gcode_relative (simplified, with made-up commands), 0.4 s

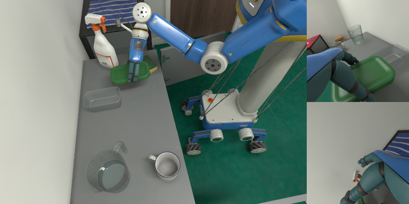R 506 -173 1222, 41 91 -3, 87 -40 -30, 96, tips 15 -12 123, 21 106 124, 4 106 125. L 601 155 909, 36 11 -92, 15 -99 -6, 91, tips 15 9 124, 21 -98 126, 4 -97 125. Base. Camera 474 680 1452, 5 -56 -83, -100 1 -6

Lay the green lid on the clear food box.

T1 G91 G1 X0.0 Y0.3 Z0.1
T2 G91 G1 X56.9 Y47.8 Z-2.8 A-4.4 B0.6 C0.0 S76.5
T2 M100 (thumb) 0.1 1.4 0.1
T2 M100 (index) -0.9 0.9 -0.3
